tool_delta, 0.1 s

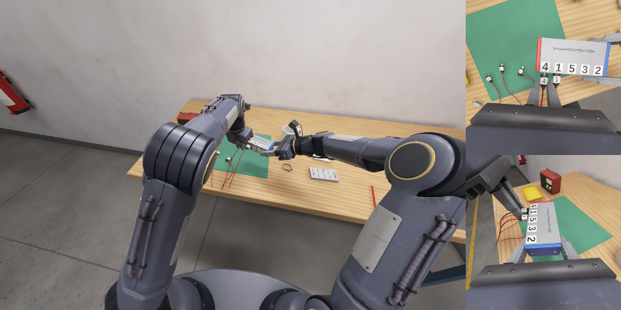R 144 488 528, -70 53 48, 56 -1 83, 61. L 32 476 533, 17 96 23, 81 0 -59, 14. Camera 635, 0 71 71, 100 0 0

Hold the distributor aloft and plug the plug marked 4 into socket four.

R501491501508501496490 L508499502500502500486
